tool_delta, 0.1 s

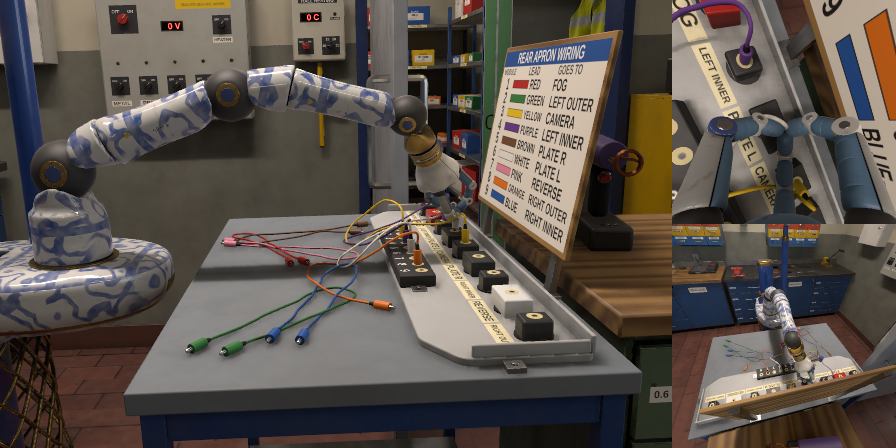R 242 276 1274, 45 82 35, 68 -6 -73, 2, tips 0 -9 133, 8 6 132, -6 5 131. Base. Camera 1203, -1 22 97, 100 3 0

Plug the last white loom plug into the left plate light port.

R494502510500500500498t500505497i496497497m503497498
